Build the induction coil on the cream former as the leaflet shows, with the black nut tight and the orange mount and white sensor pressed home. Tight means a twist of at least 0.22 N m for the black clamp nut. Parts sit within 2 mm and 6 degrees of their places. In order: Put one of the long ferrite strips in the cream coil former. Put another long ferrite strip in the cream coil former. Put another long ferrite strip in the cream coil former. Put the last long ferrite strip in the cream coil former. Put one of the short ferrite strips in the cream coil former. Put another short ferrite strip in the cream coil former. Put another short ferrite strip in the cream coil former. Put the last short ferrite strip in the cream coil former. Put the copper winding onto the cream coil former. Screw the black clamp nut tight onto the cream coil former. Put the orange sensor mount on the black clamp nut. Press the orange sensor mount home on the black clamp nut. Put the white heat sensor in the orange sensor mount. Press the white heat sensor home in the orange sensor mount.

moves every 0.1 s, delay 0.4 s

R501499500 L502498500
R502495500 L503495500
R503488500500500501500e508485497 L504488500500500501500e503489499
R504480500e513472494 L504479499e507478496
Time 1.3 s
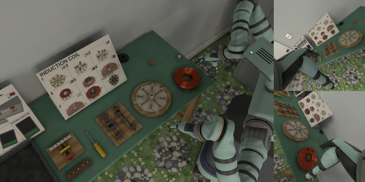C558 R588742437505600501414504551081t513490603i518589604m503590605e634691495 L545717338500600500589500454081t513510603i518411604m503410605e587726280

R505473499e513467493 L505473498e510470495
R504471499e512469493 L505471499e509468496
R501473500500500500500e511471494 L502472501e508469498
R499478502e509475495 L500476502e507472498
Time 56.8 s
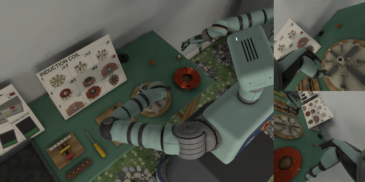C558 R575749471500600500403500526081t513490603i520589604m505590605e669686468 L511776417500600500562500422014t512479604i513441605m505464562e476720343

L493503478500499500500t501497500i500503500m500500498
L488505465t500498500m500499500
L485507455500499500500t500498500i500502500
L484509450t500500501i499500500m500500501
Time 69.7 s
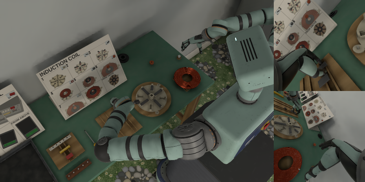C558 R575748471500600500403500526081t513490603i520589604m505590605e669685468 L473794408500600500565500424007t513474604i513447605m506464563e474719323

Lt500496499i500504499
Lm500500497
L501493500
L502482500
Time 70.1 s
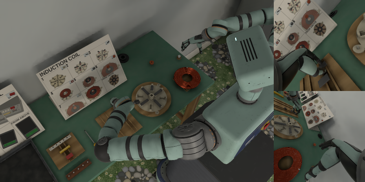C558 R575748471500600500403500526081t513490603i520589604m505590605e669685468 L473794408500600500565500424005t513473604i513448605m506464561e474719323

L510476502500504500500m500500499
L524477505500509500500
L537482508500513500500e498494510
L545490511500516500500e500500515
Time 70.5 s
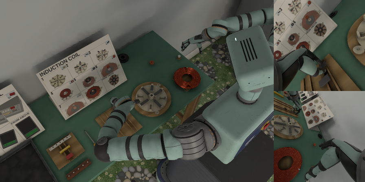C558 R575748471500600500403500526081t513490603i520589604m505590605e669685468 L474791408500600500565500424004t512472604i513448605m506464558e473718323

L550495512500518500500e503506519
L551497512500519500500e505508521
L551499512500519500500e506509523
L552499512500518499500e507509526
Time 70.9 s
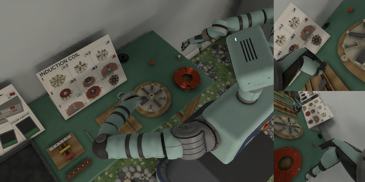C558 R575748471500600500403500526081t513490603i520589604m505590605e669685468 L488784412500600500550500413004t512472604i513448605m506464558e472715327

L551499512500518499500
L550498512500518500500
L547501511500517500500
L542505509500515499500
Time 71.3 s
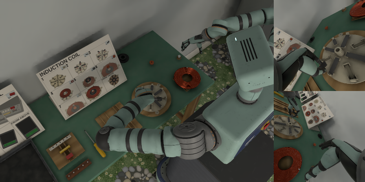C558 R575748471500600500403500526081t513490603i520589604m505590605e669685468 L511784418500600500524500403004t512472604i513448605m506464558e475719337

L531508507501512499500
L518511504501507499500
L508510501500503500500
L503504499500501500500
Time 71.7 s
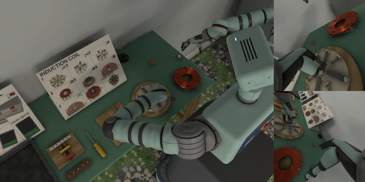C558 R575748471500600500403500526081t513490603i520589604m505590605e669685468 L532785423500600500498500400004t512472604i513448605m506464558e480724349

hold
hold
hold
hold
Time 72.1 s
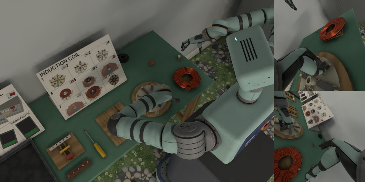C558 R575748471500600500403500526081t513490603i520589604m505590605e669685468 L537790425500600500491500400004t512472604i513448605m506464558e483727351

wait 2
L500502498500501500500e499497501
L500505497500502500500
L500505498
L501503499
L501502498
L500501497
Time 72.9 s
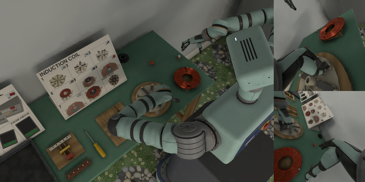C558 R575748471500600500403500526081t513490603i520589604m505590605e669685468 L537790425500600500491500400004t512472604i513448605m506464558e483727352

hold
L500500499
hold
hold
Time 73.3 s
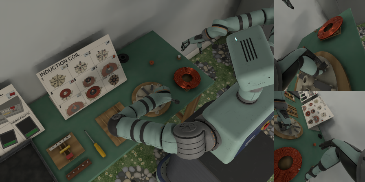C558 R575748471500600500403500526081t513490603i520589604m505590605e669685468 L537792424500600500489500401004t512472604i513448605m506464558e483728351

hold
Lt500498500i500501500
Lt500499500i500501500
Lt500501500i500499500
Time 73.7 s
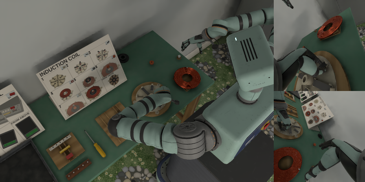C558 R575748471500600500403500526081t513490603i520589604m505590605e669685468 L537793424500600500489500401004t512472604i513448605m506464558e483728351

Lt500502500i500498500
Lt500503500i500497500
Lt500503500i500497500
Lt500505500i500496500m500500501
Lm500500502
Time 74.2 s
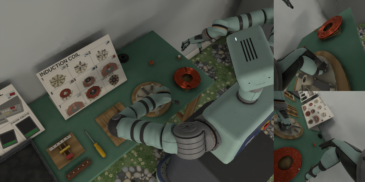C558 R575748471500600500403500526081t513490603i520589604m505590605e669685468 L537793424500600500489500401006t512474605i513447605m506464558e483728351

hold
Lm500500502
L500493499t501501500i500499500m500500502
L500482499
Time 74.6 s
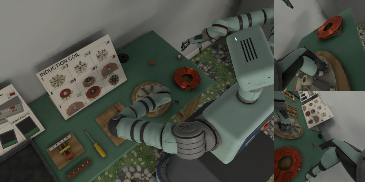C558 R575748471500600500403500526081t513490603i520589604m505590605e669685468 L537793424500600500489500401012t512477605i513444605m506464558e483728351

L492478494500497498500m499500502
L479482485500491496500
L468488477501487494500
L461494472501484492500
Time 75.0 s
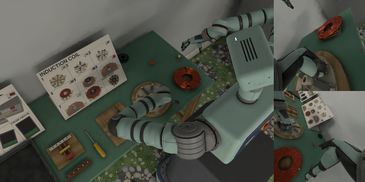C558 R575748471500600500403500526081t513490603i520589604m505590605e669685468 L537792424500600500489500401014t512479605i513442605m506464560e483727351

L458498469501482491500e487490451
L457499468502481491500e490487450
L457500468502481492500
L457500469503481492500
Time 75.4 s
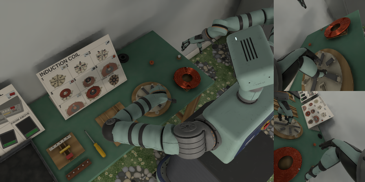C558 R575748471500600500403500526081t513490603i520589604m505590605e669685468 L527784417507600501504501400015t513480605i513441605m505464562e476722336

L458500469504481492500
L458500468504482493500
L460502470504483494500
L464505473504484494500
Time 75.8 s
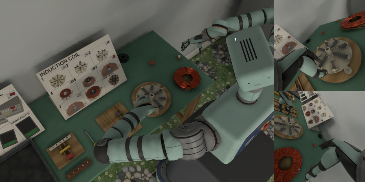C558 R575748471500600500403500526081t513490603i520589604m505590605e669685468 L508784403519598508533501406015t513480605i513441605m505464562e473716313

L473509479503487496500
L485512488502492498500
L494511494501497499500
L498504498
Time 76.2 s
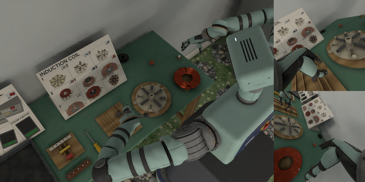C558 R575748471500600500403500526081t513490603i520589604m505590605e669685468 L492785392526595519555502416015t513480605i513441605m505464562e475712299

hold
hold
hold
hold
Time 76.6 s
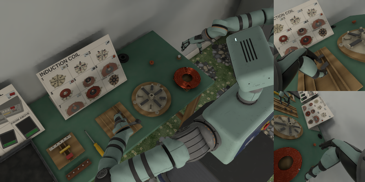C558 R575748471500600500403500526081t513490603i520589604m505590605e669685468 L484790386527593526565502424015t513480605i513441605m505464562e478713293

L498505503500499500500t500498500e499504506
L495511506500498501500t500495499i500504499m500500499e499509509
L496511506500498501500t500498500i500502500m500499500e500512508
L500510503t500498500i500502500
L501505501t500497500i500502500m500500499
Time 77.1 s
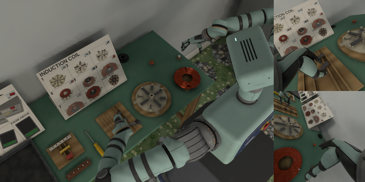C558 R575748471500600500403500526081t513490603i520589604m505590605e669685468 L484790386527593526565502424015t513480605i513441605m505464562e478714294

Lt499500500i499500500m500500501
Lt500496499i500503499m500500499
Lt500501500i499500500m500500501
Lt500498500i500501500
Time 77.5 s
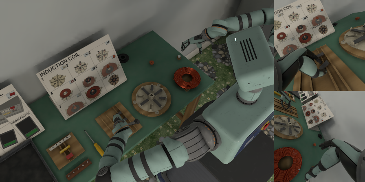C558 R574748471500600500403500526081t513490603i520589604m505590605e669685468 L482795388526593526567502426011t513477604i513443605m505463562e478718296

Lt500497501i500502501
Li500503500
Li500504500
Lt500496499i500503499
Lt500494498i501504499m500500498
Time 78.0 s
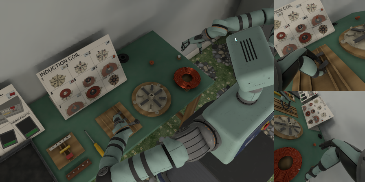C558 R575748471500600500403500526081t513490603i520589604m505590605e669685468 L482795388526593526567502426009t513475604i513444605m505464562e478718296

Li501504499m500500497
hold
L501497500m500500497
L501487501500501500500i500504499
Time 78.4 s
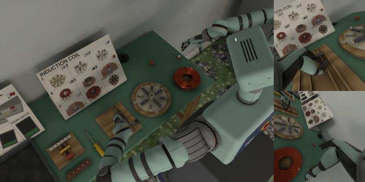C558 R575748471500600500403500526081t513490603i520589604m505590605e669685468 L482795388526593526567502426005t513473605i513448605m505464562e478718296

L503476504499503501500
L510474515497510504500
L518476529495518506500
L523484540494525509500
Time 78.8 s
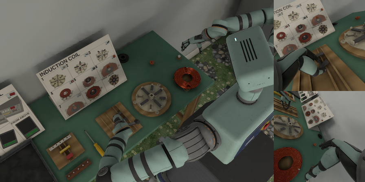C558 R575748471500600500403500526081t513490603i520589604m505590605e669685468 L482795388526593526567502426004t513472604i513448605m505463559e478718296

L526492546494529511500
L528496547495530512500e494494562
L529498545497529512500e499492563
L527501541498527511500e504494558
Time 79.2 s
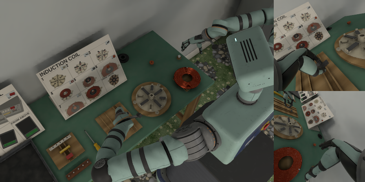C558 R575748471500600500403500526081t513490603i520589604m505590605e669685468 L488785397523596516551502414004t513472604i513448605m505463558e472710309

L523505535499524510500e508497550
L515509524500516507500
L508511512501508504500
L504508504501504502500
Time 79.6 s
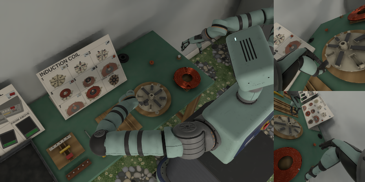C558 R575748471500600500403500526081t513490603i520589604m505590605e669685468 L499785418509600502508501400004t513472604i513448605m505463558e471708335

hold
hold
L500498498
hold
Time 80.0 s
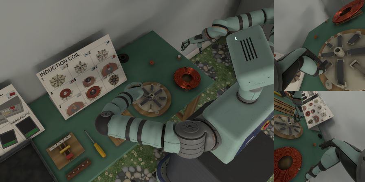C558 R575748471500600500403500526081t513490603i520589604m505590605e669685468 L504789427500600500486500401004t513472604i513448605m505463558e474710346

hold
hold
L499502498500496500500
L499505497500492500500t501497499m500500499
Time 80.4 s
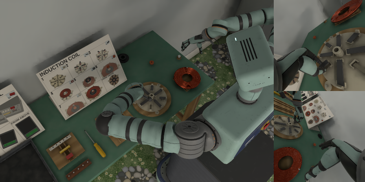C558 R575748471500600500403500526081t513490603i520589604m505590605e669685467 L504790427500600500486500401004t513472604i513448605m505463558e474710345

L499504497
L499504498500498500500
L499503500
L500501501
hold
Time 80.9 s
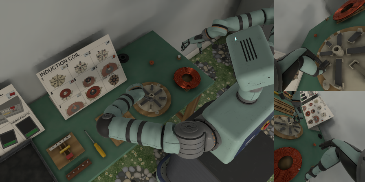C558 R575748471500600500403500526081t513490603i520589604m505590605e669685468 L504791427500600500493500400004t513472604i513448605m505463558e474712344

L501500499
hold
L500499498
hold
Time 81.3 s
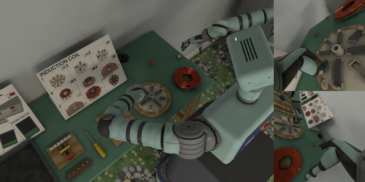C558 R575748471500600500403500526081t513490603i520589604m505590605e669685468 L504793427500600500493500400005t514473604i513449605m505463557e475714344

hold
Li500502499
Lt500499500i500501500
Lt500501500i500499500
